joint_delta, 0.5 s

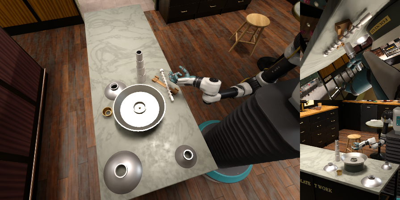R joints -6 6 109 -59 -55 -49, 411 -420 914, 16 -99 5, 87 11 -48, 44, tips 15 18 124, 24 76 125, 6 77 125, -10 40 66, -22 39 60. Torso joints 329. Base. Camera 689 74 1537, -11 -48 -87, -97 25 -1

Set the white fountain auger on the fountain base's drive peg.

R559525519674402580499t500500500i500500500m500500500r500500500l501500500 B500500500
